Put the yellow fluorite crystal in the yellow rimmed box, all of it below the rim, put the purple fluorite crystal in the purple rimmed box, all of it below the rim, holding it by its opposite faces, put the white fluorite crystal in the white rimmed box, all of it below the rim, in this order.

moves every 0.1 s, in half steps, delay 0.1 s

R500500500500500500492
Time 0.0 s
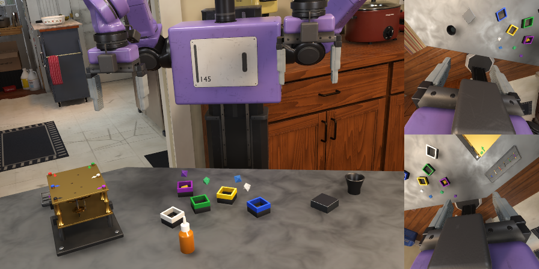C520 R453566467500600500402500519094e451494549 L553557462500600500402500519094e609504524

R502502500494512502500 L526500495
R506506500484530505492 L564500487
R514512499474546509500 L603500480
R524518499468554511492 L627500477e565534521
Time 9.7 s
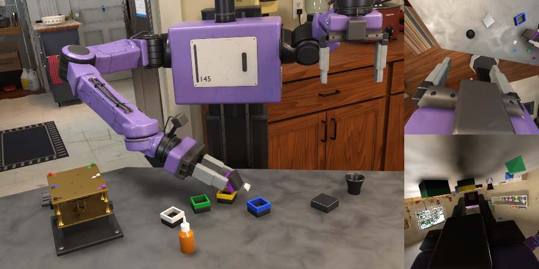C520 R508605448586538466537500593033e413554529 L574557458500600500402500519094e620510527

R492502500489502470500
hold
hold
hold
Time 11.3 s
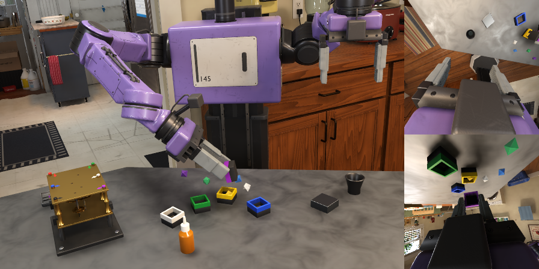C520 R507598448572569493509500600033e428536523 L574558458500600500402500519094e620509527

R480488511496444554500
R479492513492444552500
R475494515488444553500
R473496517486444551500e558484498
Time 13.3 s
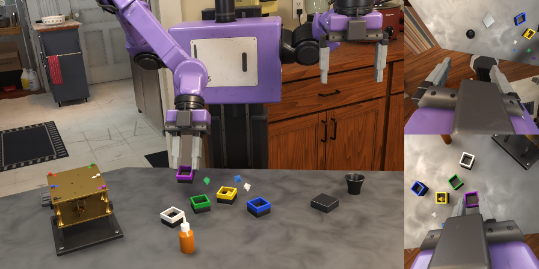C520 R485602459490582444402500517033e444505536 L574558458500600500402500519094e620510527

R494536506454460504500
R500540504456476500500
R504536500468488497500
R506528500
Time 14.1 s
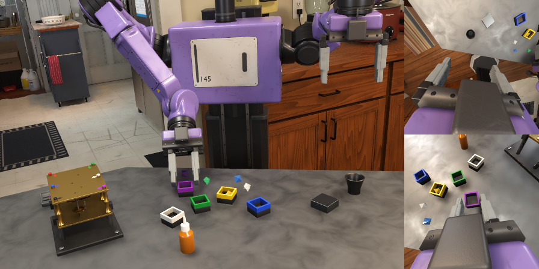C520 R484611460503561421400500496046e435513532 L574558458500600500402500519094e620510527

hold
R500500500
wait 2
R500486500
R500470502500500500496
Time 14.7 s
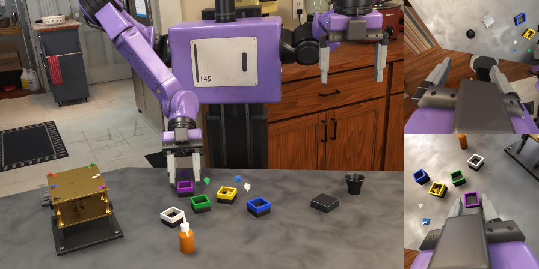C520 R484611460503561421400500496046e435514531 L574558458500600500402500519094e620510527

R501446512504500500500
R501428524510500502495
R500434538528500505500
R498448548544500510496
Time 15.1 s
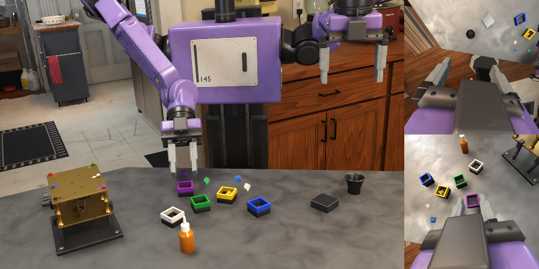C520 R484604461503563423400500496037e435509535 L574558457500600500402500519094e620510527

R500468556559498514500e543434562
R505482560565498513495e510470536
R509496564567496515500e478506503
R507508564569494515500
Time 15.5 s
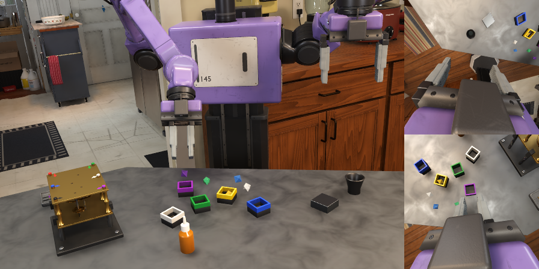C520 R484598469497582443400493496028e441498545 L574558458500600500402500519094e620510527

R505520560571492517500
R504526554571492519500
R506528542567492519500
R505528530559492520500
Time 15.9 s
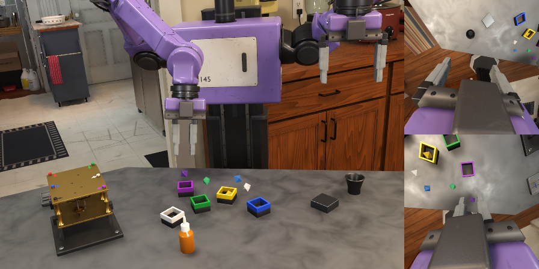C520 R484601478490596475402487489028e438502542 L574557458500600500402500519094e620510527

R503522518541494514500
R502514510524496507500
hold
hold
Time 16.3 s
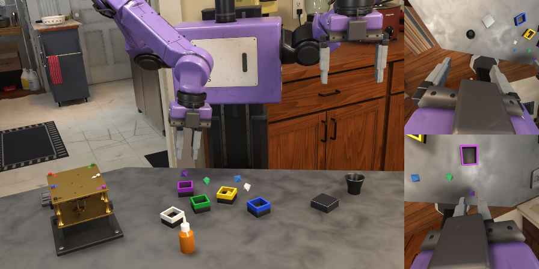C520 R485604481483598496403483482028e442508535 L574558457500600500402500519094e620510527

hold
hold
R494522498
R490542496e497520484
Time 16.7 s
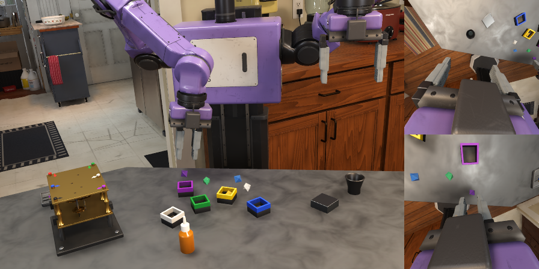C520 R485604481483599497403483482028e442508534 L574558458500600500402500519094e620510527

R486556497500500502500e497526478
R488554497
R492542498
R494528498
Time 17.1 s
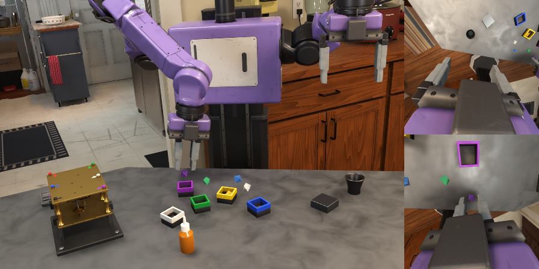C520 R483612480483598497403482482028e442511531 L574557458500600500402500519094e620510527

R498516500
hold
hold
R500500500500500500472
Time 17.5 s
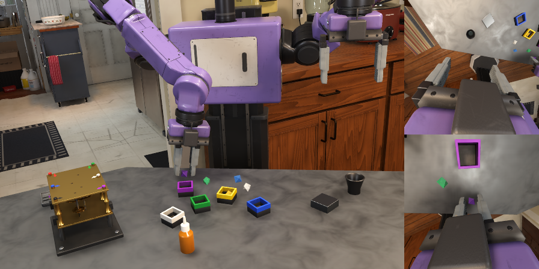C520 R482615480482598497403482482028e442513530 L574558458500600500402500519094e620510527

R500500500
hold
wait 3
R500488500
R500472498500500498500
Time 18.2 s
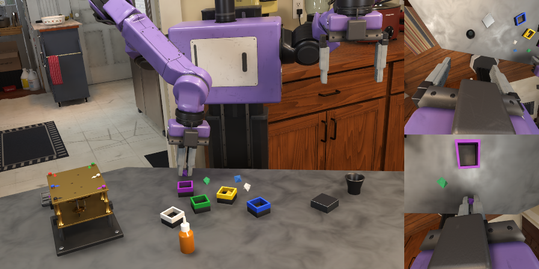C520 R482615480482598497403482482012e442513530 L574558458500600500402500519094e620510527

R499446486500500496500
R501424468500500492500
R503422436501500486500e480508499
R504436406503500482500e483532481
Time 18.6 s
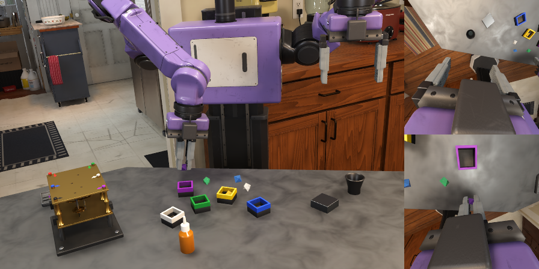C520 R482608479484599497403484482012e441511532 L574558458500600500402500519094e620510527

R503464390505500476500
R501490392505500474500
R501502422503500480500
R500504456
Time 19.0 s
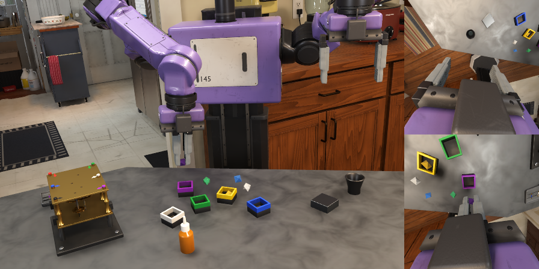C520 R483601464495600500402495482012e439517528 L574558458500600500402500519094e620510527

hold
R502500496498500498500
hold
hold
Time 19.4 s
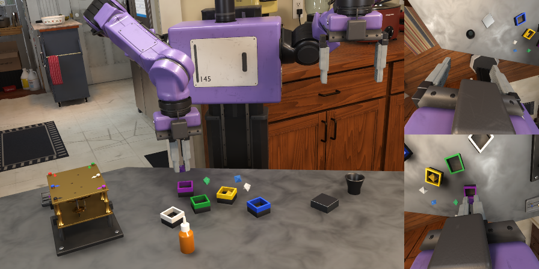C520 R483601459500600500402500482012e439521526 L574557458500600500402500519094e620509527

R502518498
R502534498
R504546500
R502546498
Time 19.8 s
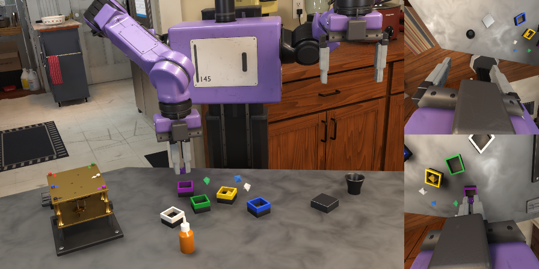C520 R484603458500600500402500482012e439521525 L574557458500600500402500519094e620509527

R500538500
R500526500500500500513
R500514500
hold
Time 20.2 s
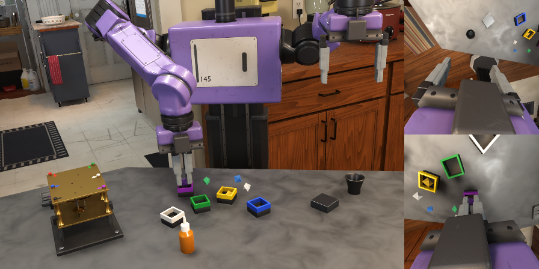C520 R484609458500600500402500482012e440524524 L574558458500600500402500519094e620509527

hold
hold
hold
R500486502e494500502
R504470502500498498500
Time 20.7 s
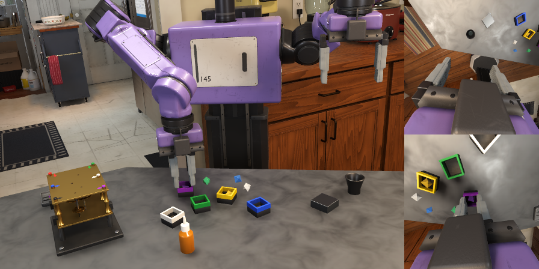C520 R484610458500600500402500482025e440524523 L574558458500600500402500519094e620509527

R524450499502486494500
R550438498504474490500
R584442494505464488500
R612458495505460486503
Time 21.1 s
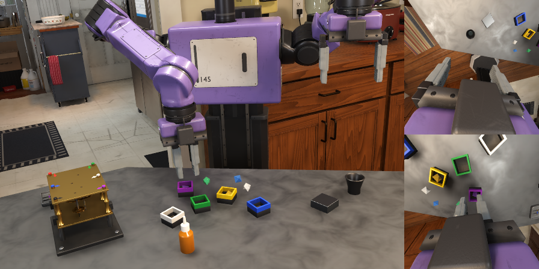C520 R488603458503600501403503475025e440524524 L574557458500600500402500519094e620510527

R630482495505460486500
R634502494505460486500e581550469
R622522495507458486500e579566469
R600534498507458486500
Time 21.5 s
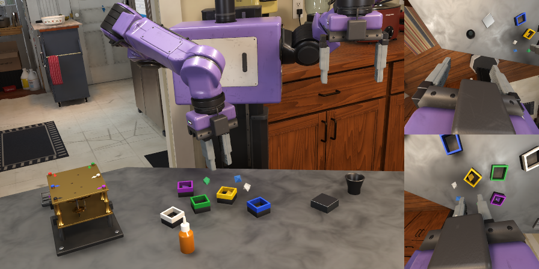C520 R507600457510599506411511455028e450527521 L574558458500600500402500519094e620510527

R566532499506468490500
R536522500
hold
R504502500500498498500
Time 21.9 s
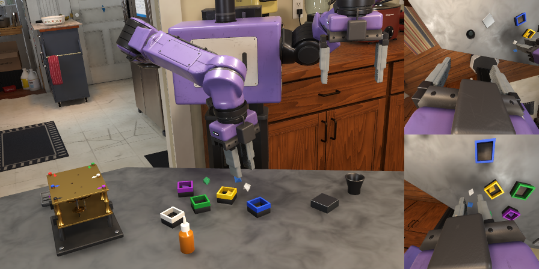C520 R517604457514598511421517442028e459536517 L574558457500600500402500519094e620509527

hold
hold
hold
R502522502
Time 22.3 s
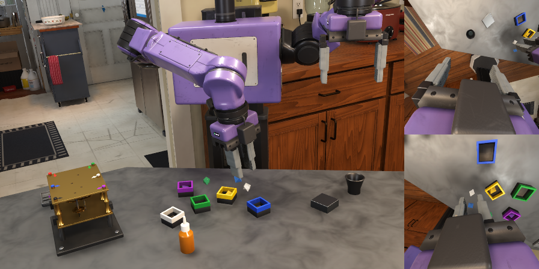C520 R517604457514598511421518441028e459537517 L574558458500600500402500519094e620510527

R506542504
R506556506
R506554504498500500500
R506542504
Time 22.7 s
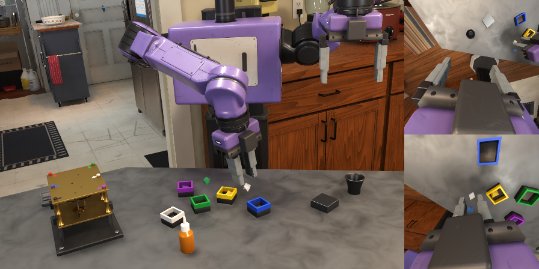C520 R518610457514598511421518441028e460539516 L574558458500600500402500519094e620510527

R504528504
R502516502
hold
hold
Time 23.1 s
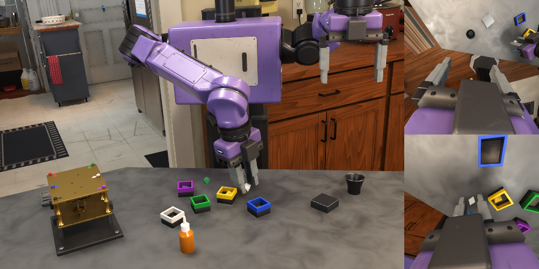C520 R519615458514598510421517441028e460541516 L574557458500600500402500519094e620510527

R500500500500500500472
hold
hold
hold
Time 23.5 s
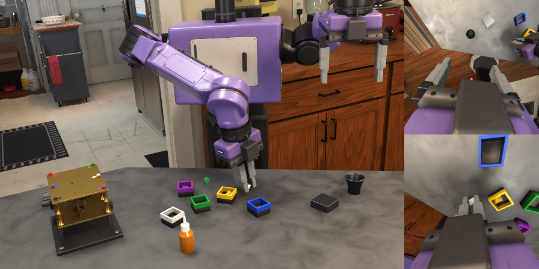C520 R519615458514598510421517441012e460541516 L574557458500600500402500519094e620510527

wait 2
R500488500
R496474498
R482450489496500500500
R461432476494500502500
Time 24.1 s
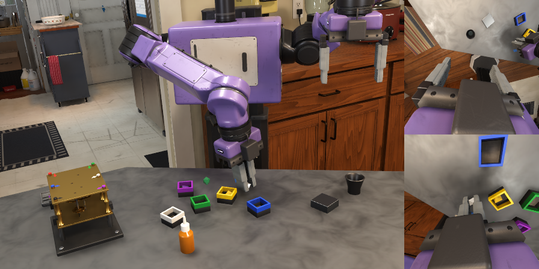C520 R519614458514598510421517441012e460540516 L574558458500600500402500519094e620510527

R430430457488500503500e464470506
R405440440486500503500e456480506
R387456427484500503500e452496502
R376470419484500503500
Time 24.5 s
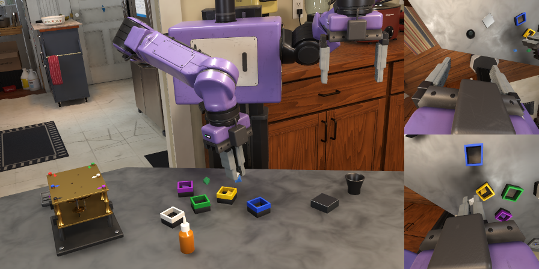C520 R511604453513599505421514441012e456535517 L574558458500600500402500519094e620510527

R372480417482502503500
R372490419482502505500
R383498427480502505500
R397506436478502505500
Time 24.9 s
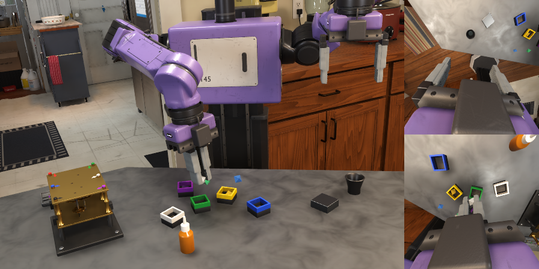C520 R492600440512599497420508440012e449537517 L574558458500600500402500519094e620510527

R428506455482502503500
R459504474
hold
hold
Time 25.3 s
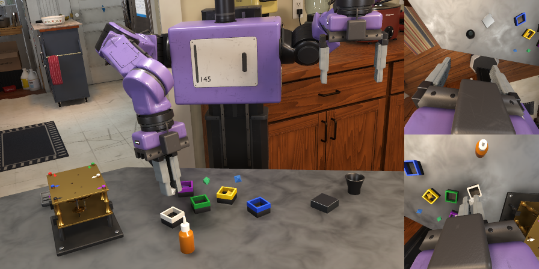C520 R479601432511599488420501440012e445538517 L574558458500600500402500519094e620510527

R500500500
hold
R500504500
R502518498498500500500
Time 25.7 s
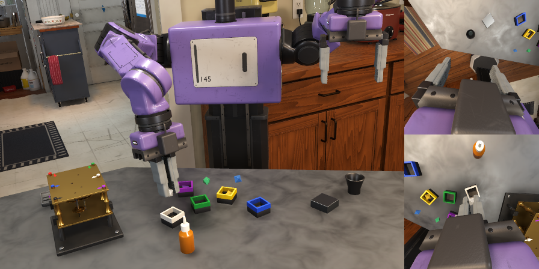C520 R478601431510599487420500440012e445538518 L574558458500600500402500519094e620510527

R504536496
R506546494
R506546494
R504536494
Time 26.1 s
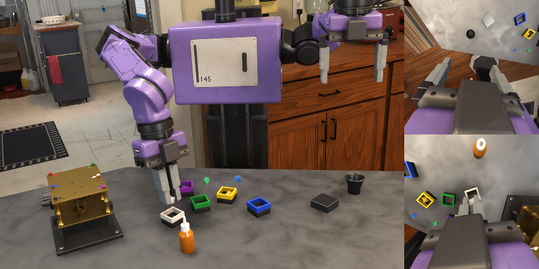C520 R479606431510598486420500440012e445540517 L574558458500600500402500519094e620510527

R502524496500500500513
hold
R502506500
hold
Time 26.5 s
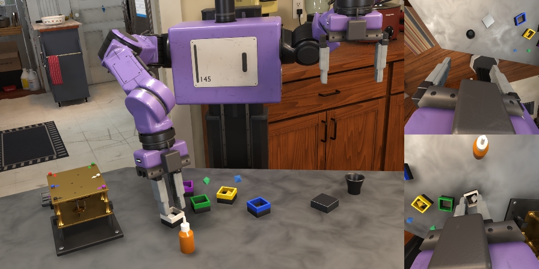C520 R479609430510598486420500440025e447542516 L574558458500600500402500519094e620510527

hold
R500500500
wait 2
R500486500
R500468502500500500540
R498432508498500500540e484466509
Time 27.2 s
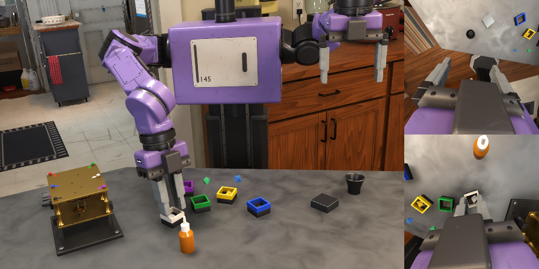C520 R479610430510598486420500440025e447543516 L574558458500600500402500519094e620510527

R497400520500500500540e475446517
R495380534500500500536e463430526
R492374544
R494382546
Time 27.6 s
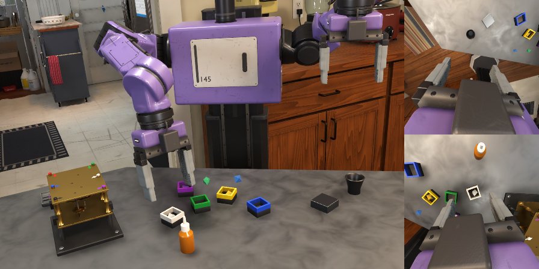C520 R479595433510598486420500440094e442533520 L574558458500600500402500519094e620509527

R494396538
R497428526
hold
R500484506
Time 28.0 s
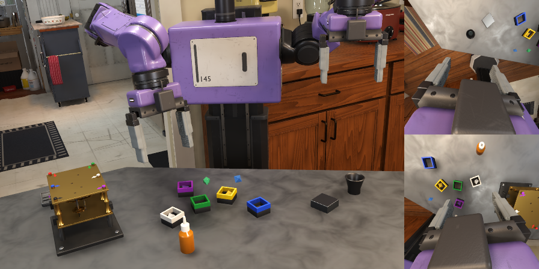C520 R478581438510598485420499440094e439525523 L574557458500600500402500519094e620509527

hold
hold
hold
hold
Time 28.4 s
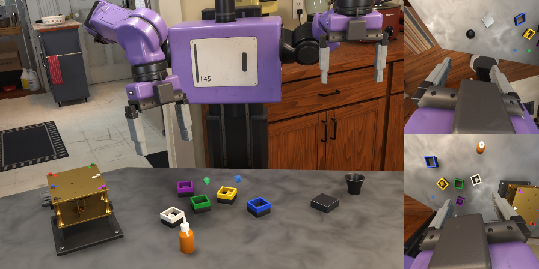C520 R478579439510598486420500440094e439524524 L574558458500600500402500519094e620509527

hold
hold
hold
hold
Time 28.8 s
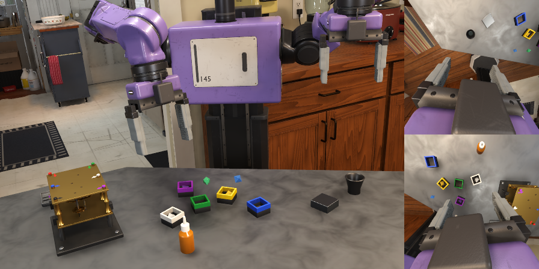C520 R478579439510598486420500440094e439524524 L574558458500600500402500519094e620509527

hold
hold
hold
hold
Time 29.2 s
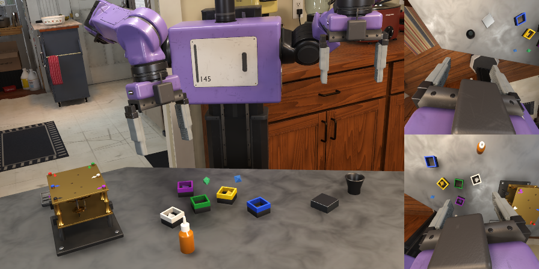C520 R478579439510598486420500440094e439524524 L574558458500600500402500519094e620509527

done
